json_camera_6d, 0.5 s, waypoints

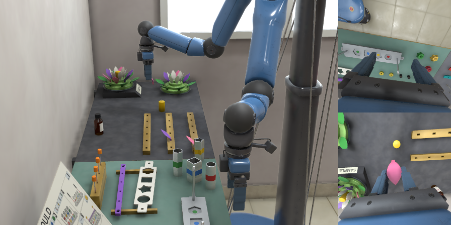R -99 -174 2218, 3 92 40, 16 39 -91, 36. L 176 217 1243, 1 92 40, 2 40 -92, 94. Base. Camera 1729, -1 -92 -40
{"right": {"position": [-0.099, -0.174, 2.218], "rotation": [0.987, -0.088, 0.137, 0.161, 0.392, -0.906], "gripper": 0.036}, "left": {"position": [0.176, 0.217, 1.243], "rotation": [1.000, -0.022, 0.016, 0.024, 0.402, -0.915], "gripper": 0.094}, "base": [0.000, 0.000, 0.000]}

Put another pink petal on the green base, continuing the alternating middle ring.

{"right": {"position": [-0.051, -0.248, 2.387], "rotation": [0.969, -0.068, 0.238, 0.245, 0.392, -0.887], "gripper": 0.035}, "left": {"position": [0.176, 0.216, 1.243], "rotation": [1.000, -0.023, 0.016, 0.024, 0.401, -0.916], "gripper": 0.094}, "base": [0.000, 0.000, 0.000]}
